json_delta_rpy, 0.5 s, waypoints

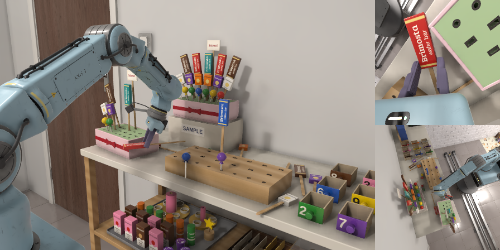R 641 214 65, -32 23 -92, 59 81 0, 31. Base. Camera -96 -557 391, 76 60 -25, 62 -78 1

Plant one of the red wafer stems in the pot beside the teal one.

{"arm": {"position": {"x": -10.3, "y": -17.8, "z": 72.1}, "rotation": {"roll": -20.2, "pitch": -0.1, "yaw": 26.9}, "grip": 0.36}}
